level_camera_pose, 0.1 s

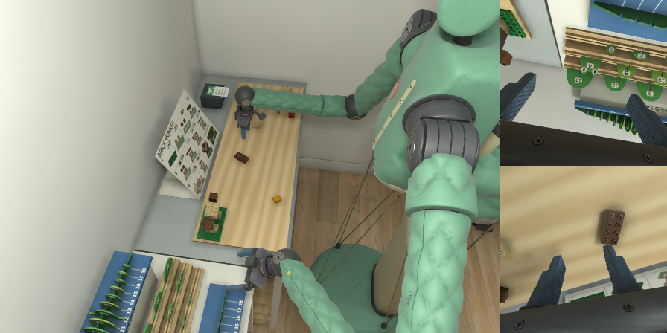R -30 1210 1222, 0 100 0, -28 0 -96, 48. L -55 1162 526, -74 64 18, -24 0 -97, 110. Base. Camera 2112, -1 77 64, 100 1 0
R492802556500600500472500404048 L486790381426564518476500403110 B500500500

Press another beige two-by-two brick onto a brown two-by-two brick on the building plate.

R496805569500600500471500404048
